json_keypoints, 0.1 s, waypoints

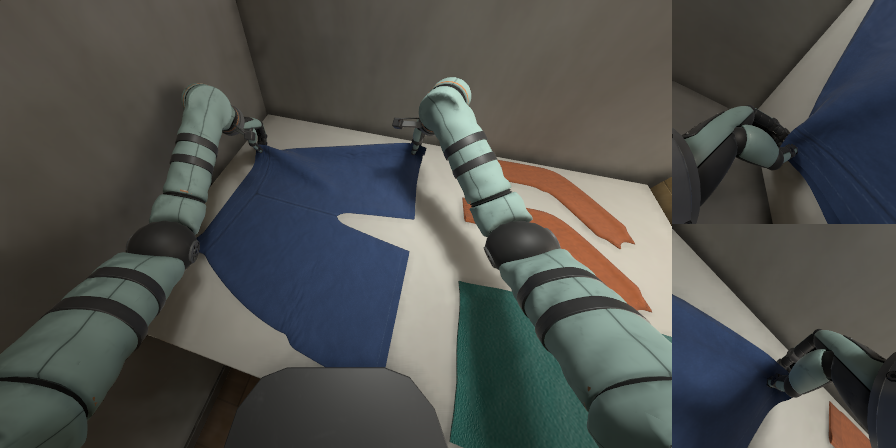R 730 -221 816, 0 0 -100, 96 -28 0, 1, tips 14 26 105, 18 39 104, 3 40 105. L 743 217 802, 0 0 -100, -96 28 0, 0, tips 16 -36 102, 19 -50 105, 3 -47 105. Base. Head 0 42. Camera 216 0 1231, 53 0 -85, 0 -100 0
{"right": {"points": [729.4, -221.2, 935.9, 720.1, -218.1, 815.9, 739.7, -223.9, 816.0], "thumb": [13.7, 26.3, 104.6], "index": [18.2, 38.7, 104.3], "middle": [3.5, 40.2, 104.9]}, "left": {"points": [742.9, 217.3, 922.2, 733.4, 220.0, 802.2, 752.8, 214.3, 802.2], "thumb": [15.7, -35.6, 102.0], "index": [18.5, -49.7, 105.2], "middle": [3.5, -47.3, 104.8]}, "base": [0.0, 0.0, 0.000], "head": [-0.001, 0.732]}

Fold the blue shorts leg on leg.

{"right": {"points": [726.7, -221.0, 946.1, 717.4, -218.1, 826.1, 737.1, -223.9, 826.1], "thumb": [16.3, 58.9, 88.9], "index": [13.9, 18.9, 92.4], "middle": [4.0, 30.6, 99.6]}, "left": {"points": [742.0, 217.3, 930.2, 732.2, 220.1, 810.3, 751.4, 214.5, 810.2], "thumb": [16.3, -57.4, 90.8], "index": [16.7, -30.9, 96.6], "middle": [4.0, -38.4, 100.4]}, "base": [-0.1, -0.3, 0.000], "head": [-0.002, 0.729]}
